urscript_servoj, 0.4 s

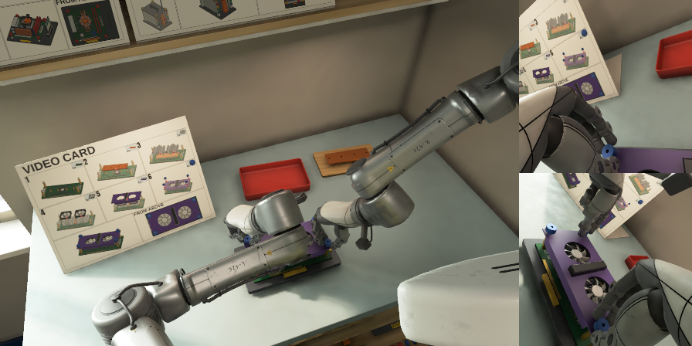R joints 106 48 -120 119 -141 34 -88, 528 -88 905, 0 0 -100, 82 57 0, 13, tips 16 36 134, 26 64 136, 6 65 135, -11 46 60. L joints 54 32 -66 116 28 -114 112, 602 96 905, 0 -1 -100, -83 -56 0, 12, tips 16 -37 133, 25 -66 135, 6 -64 135, -11 -46 60. Torso joints 730. Base. Camera 33 223 1734, 67 -19 -72, -31 -95 -3
servoj([1.8549, 0.8328, -2.0952, 2.0847, -2.4573, 0.5926, -1.5337]) # right
rq_move(223) # right
set_thumb([0.016, 0.036, 0.134]) # right
set_index([0.026, 0.064, 0.136]) # right
set_middle([0.006, 0.065, 0.135]) # right
set_ring([-0.011, 0.046, 0.060]) # right
servoj([0.9394, 0.5655, -1.1484, 2.0216, 0.4895, -1.9944, 1.9479]) # left
rq_move(225) # left
set_thumb([0.016, -0.037, 0.133]) # left
set_index([0.025, -0.066, 0.135]) # left
set_middle([0.006, -0.064, 0.135]) # left
set_ring([-0.011, -0.046, 0.060]) # left
set_torso([0.730])
set_base([0.000, 0.000, 0.0000])

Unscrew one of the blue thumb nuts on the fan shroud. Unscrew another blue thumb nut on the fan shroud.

servoj([1.7724, 0.7127, -1.9294, 2.0787, -2.2683, 1.1614, -1.0548]) # right
rq_move(197) # right
set_thumb([0.016, 0.031, 0.134]) # right
set_index([0.026, 0.071, 0.136]) # right
set_middle([0.006, 0.070, 0.135]) # right
set_ring([-0.011, 0.043, 0.068]) # right
servoj([0.9486, 0.7968, -1.2176, 2.1377, 0.5013, -1.4621, 1.4340]) # left
rq_move(208) # left
set_thumb([0.016, -0.034, 0.133]) # left
set_index([0.024, -0.069, 0.135]) # left
set_middle([0.006, -0.068, 0.135]) # left
set_base([0.000, 0.000, 0.0004])
